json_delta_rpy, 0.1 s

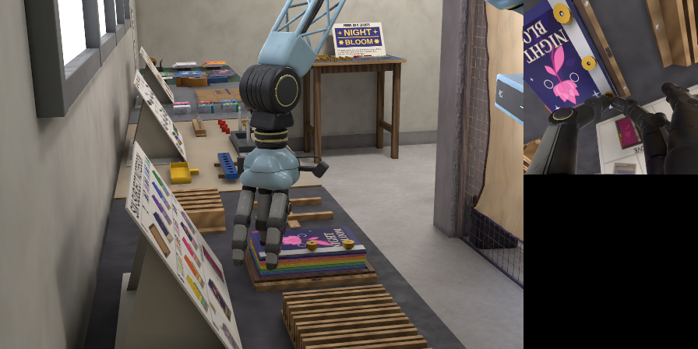R 673 407 87, 0 0 -100, 25 97 0, 0, tips 0 -13 173, 30 94 176, 0 10 175, -30 95 176. Camera 561 1594 526, 11 -96 -26, -99 -10 -2

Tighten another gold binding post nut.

{"arm": {"position": {"x": 0.0, "y": -0.8, "z": 0.0}, "rotation": {"roll": 0.2, "pitch": -0.2, "yaw": -11.0}}}
